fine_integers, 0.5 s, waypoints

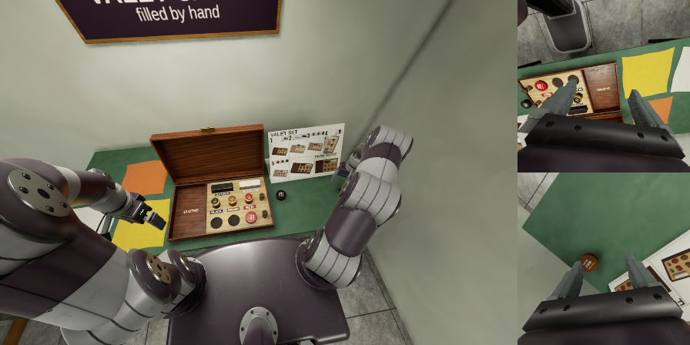R 410 -492 926, 0 0 -100, 49 87 0, 75. L 250 320 1125, 1 1 -100, 34 94 1, 94. Base. Head -8 55. Camera 13 -11 1671, 57 -8 -82, -14 -99 0
41022,-49191,92589,8032,30351,28,7544,25027,32008,112526,5448,30883,105,9400,0,0,0,-1404,9601

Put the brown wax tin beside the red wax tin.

42216,-55999,89306,8043,30301,-90,7544,25026,31971,112534,5449,30894,127,9400,15,-19,-1,-1398,9599
